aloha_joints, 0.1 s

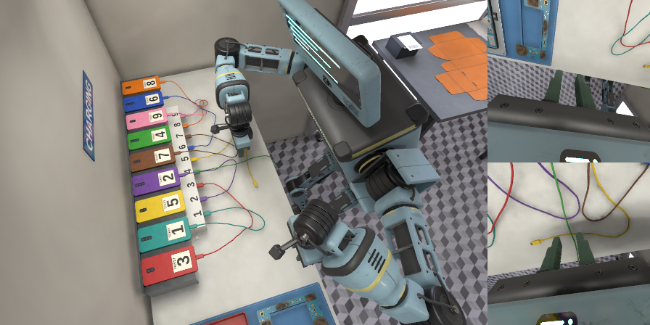R joints 118 33 -88 121 92 -91 89, 403 -100 951, 1 1 -100, -1 -100 -2, 27. L joints 137 72 -81 123 111 -110 54, 370 343 1093, 1 1 -100, -2 -100 -2, 23. Torso joints 405. Base. Camera 566 494 1857, -15 -51 -85, -96 29 0
[2.390, 1.259, -1.406, 2.155, 1.935, -1.923, 0.944, 0.21, 2.068, 0.579, -1.531, 2.110, 1.609, -1.590, 1.545, 0.24, 0.405, 0.000, 0.000, 0.000]

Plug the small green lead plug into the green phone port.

[2.388, 1.259, -1.407, 2.156, 1.933, -1.922, 0.944, 0.21, 2.042, 0.586, -1.539, 2.269, 1.593, -1.587, 1.696, 0.24, 0.405, 0.000, 0.000, 0.000]
